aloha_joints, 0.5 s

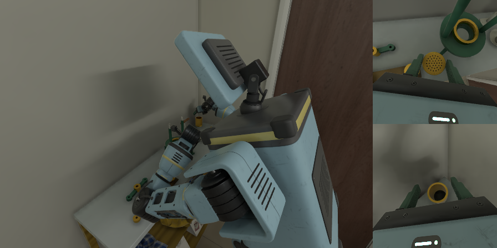R joints 72 46 -25 73 -152 63 32, 696 -554 117, 70 -32 -64, -43 -90 -1, 77. L joints 75 12 -59 128 -157 113 58, 447 7 133, 60 -16 -78, -28 -96 -1, 56. Torso joints 426. Base. Camera -58 530 636, 58 -70 -43, -78 -63 -3
[1.301, 0.204, -1.028, 2.225, -2.736, 1.980, 1.007, 0.51, 1.249, 0.811, -0.440, 1.277, -2.659, 1.098, 0.565, 0.70, 0.426, 0.000, 0.000, 0.000]

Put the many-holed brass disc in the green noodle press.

[1.729, -0.075, -1.316, 1.811, -2.513, 1.983, 1.546, 0.49, 1.249, 0.811, -0.440, 1.278, -2.659, 1.099, 0.565, 0.70, 0.426, 0.000, 0.000, 0.000]
